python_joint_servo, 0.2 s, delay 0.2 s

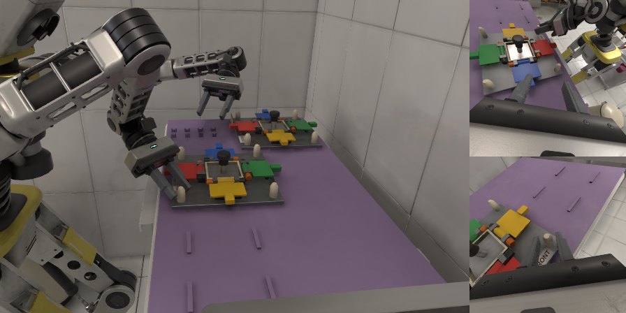R joints 120 -12 -121 117 89 -97 -15, 354 -61 50, 57 -57 -59, -71 -71 0, 31. L joints 75 48 -62 70 -49 107 -86, 447 219 126, -41 -71 -58, -87 50 1, 60. Torso joints 331. Base. Camera 378 -732 461, 13 89 -44, 99 -13 3
right.servo_j([2.097, -0.214, -2.108, 2.039, 1.552, -1.701, -0.259])
right.gripper.move(0.031)
left.servo_j([1.315, 0.844, -1.076, 1.223, -0.853, 1.873, -1.506])
left.gripper.move(0.060)
torso.move(0.331)
base.move(0.000, 0.000, 0.000)

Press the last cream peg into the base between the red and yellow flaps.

right.servo_j([2.242, -0.128, -1.991, 2.148, 1.667, -1.737, -0.291])
right.gripper.move(0.060)
left.servo_j([1.314, 0.845, -1.076, 1.225, -0.853, 1.872, -1.506])
